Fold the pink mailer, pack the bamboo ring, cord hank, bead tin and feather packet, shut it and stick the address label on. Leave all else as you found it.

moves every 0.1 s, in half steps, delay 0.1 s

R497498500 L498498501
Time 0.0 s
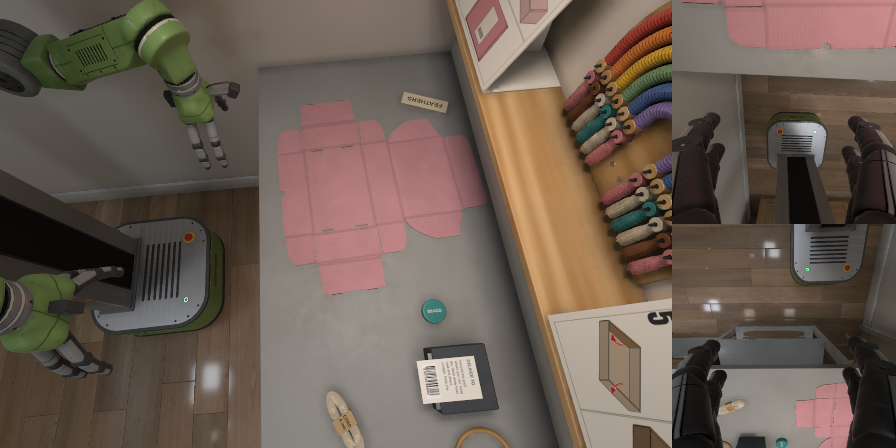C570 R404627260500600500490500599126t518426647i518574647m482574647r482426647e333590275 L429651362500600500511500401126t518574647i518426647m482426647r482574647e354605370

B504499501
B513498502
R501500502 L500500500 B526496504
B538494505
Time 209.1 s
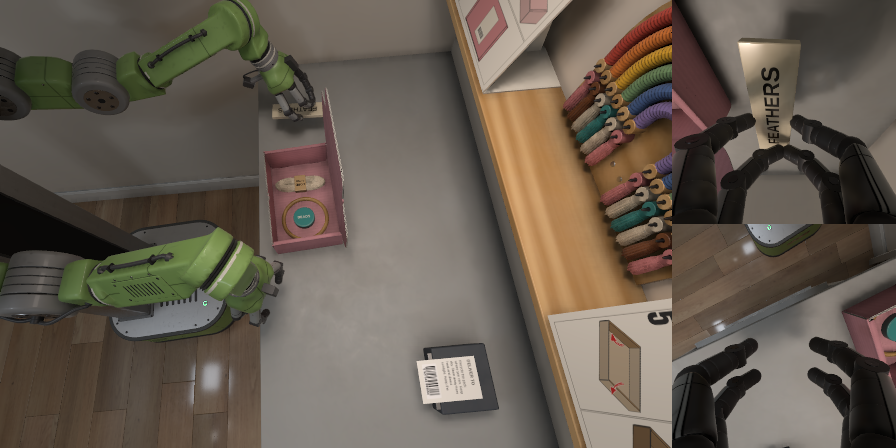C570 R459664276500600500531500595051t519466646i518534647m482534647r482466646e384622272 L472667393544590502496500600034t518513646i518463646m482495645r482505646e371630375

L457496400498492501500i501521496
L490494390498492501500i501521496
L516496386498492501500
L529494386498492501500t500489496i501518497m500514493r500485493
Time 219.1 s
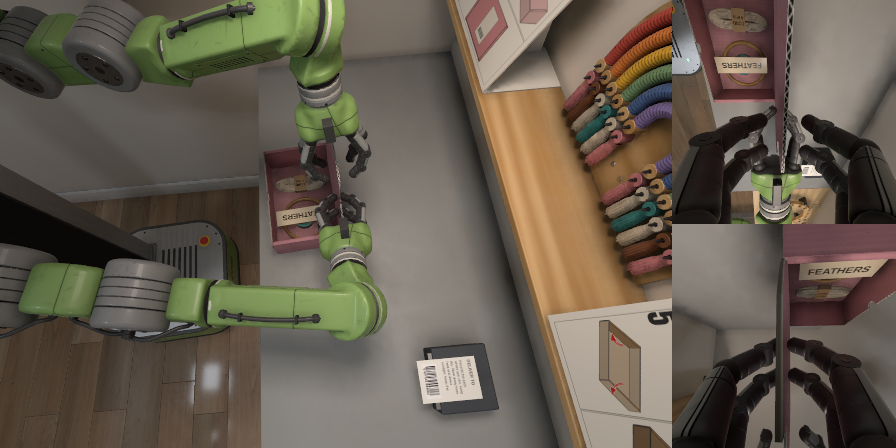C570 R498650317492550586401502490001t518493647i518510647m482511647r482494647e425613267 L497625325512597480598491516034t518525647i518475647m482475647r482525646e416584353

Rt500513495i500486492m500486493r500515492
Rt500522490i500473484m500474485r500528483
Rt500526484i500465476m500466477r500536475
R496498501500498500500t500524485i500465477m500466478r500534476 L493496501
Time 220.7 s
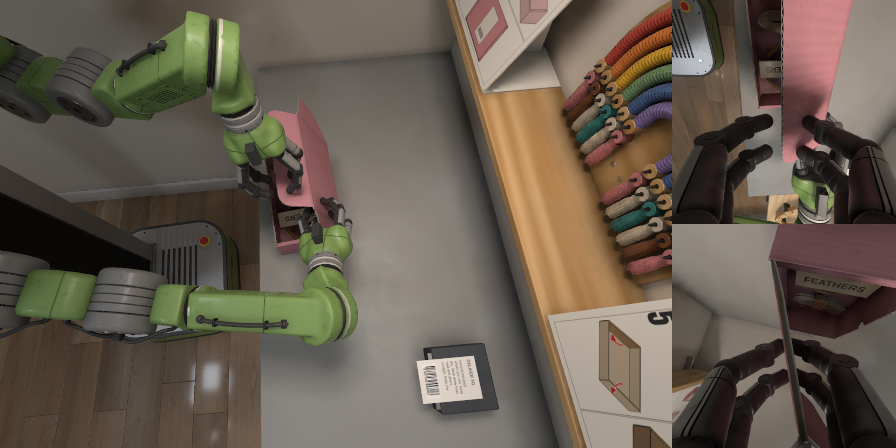C570 R490652316499549587405527484000t518496646i518508646m482512646r482500645e413627266 L468634320514597481598489517025t518524646i518483645m482482645r482519645e391607352

R486496499504502483500e486518499 L476556500e484540503
R486496499504502486500 L484548500t501500501
R489496499504502489500 L490536501i500499500
R490498501502500493500t501524485m500462476 L497526503m500499500
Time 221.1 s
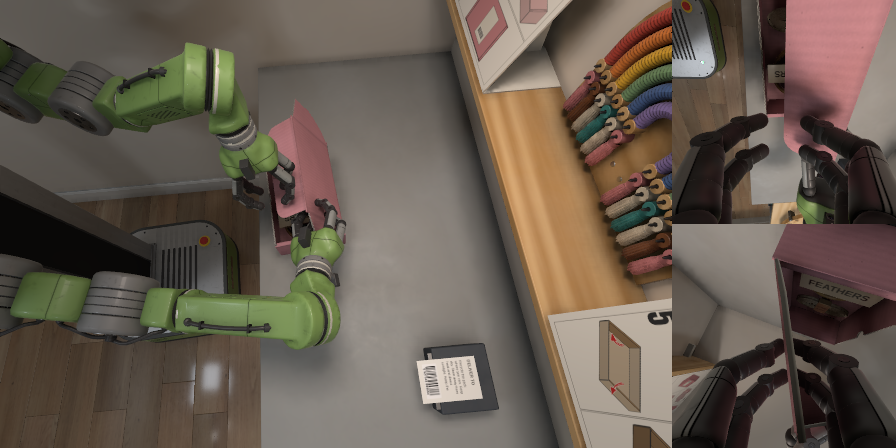C570 R488653315505546588409539485000t518496646i518508646m482511646r482498645e407631266 L464643319514597481598489517031t518523646i518475647m482476647r482525647e388614353

R496498501500500500500 L500512503t500503502
R501496502500500506500 L503498503t500504502
R505494503499500511500m500465477r500530480 L505478503t500505502
R510492505497500515500 L507458505t500505501
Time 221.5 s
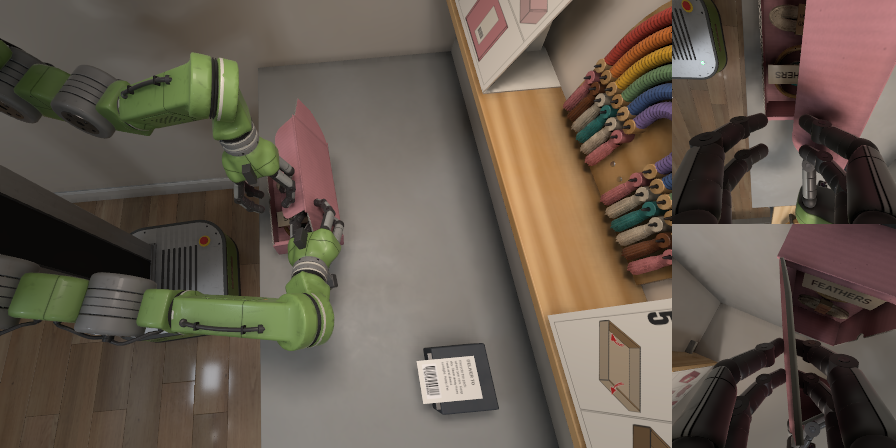C570 R488652315505546589409538485000t519496646i518508646m482509646r482497646e409630266 L464644319513597481598490517032t519523647i518475647m482475647r482525647e388613353

R512494505497500518500 L515442505
R512494505497500518500 L524436506
R511494504496500517500 L536438508t500504500
R510494502496500514500 L541448507
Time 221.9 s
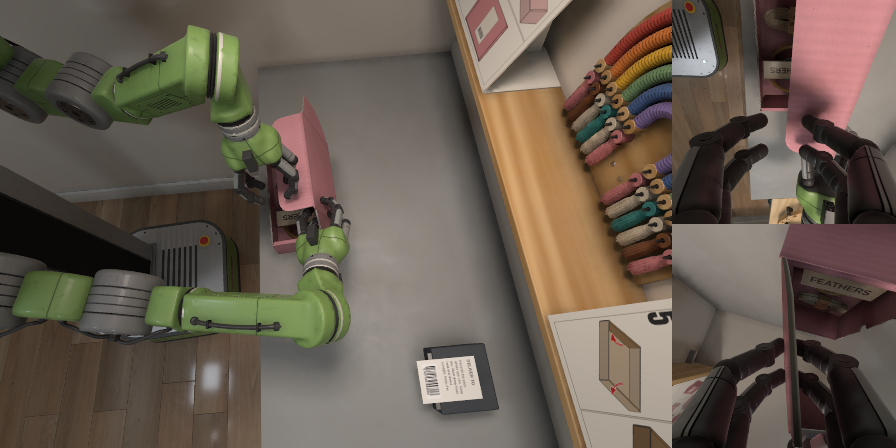C570 R491651316499548588405526485000t519496646i518508646m482509646r482496646e415624266 L469633320513597480598491517036t519527648i518475647m482475647r482525647e394603352

Re521490500 L526468506t500499499
R500496500500500503500 L508486503t500497500
R496498501i500467479r500531479 L497496503t500497500
Lt500498500
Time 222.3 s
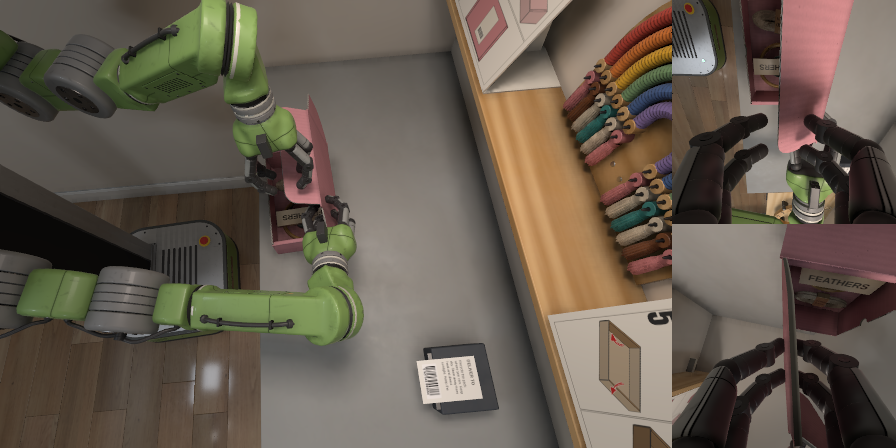C570 R492651316496549587403521484000t519496646i518508646m482509646r482496646e417622266 L474628321512597480598491517035t519526647i518475647m482475647r482525647e398599352

Ri500466478
hold
R498498501t500525484 L498500501
L498500501
hold
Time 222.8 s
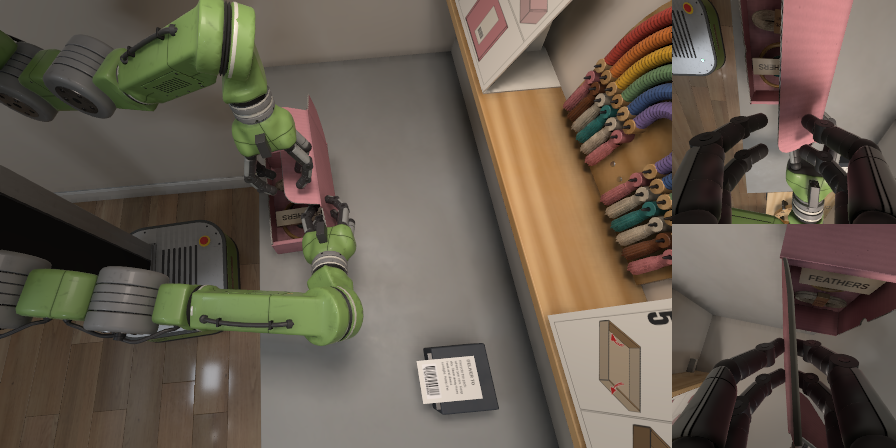C570 R492651316496549587403521484000t519496646i518509646m482509646r482496646e417622266 L474628321513597480598491517034t519525647i518475647m482475647r482525647e398599352

L498498501
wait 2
Rt500513493i500482491m500481491r500517491 L502462527t500505500i500495500m500495500r500505500
Rt500499500i500499500m500499500r500501500 L507430554499500498500
Ri500501500m500501500r500499500 L506436587495500497500
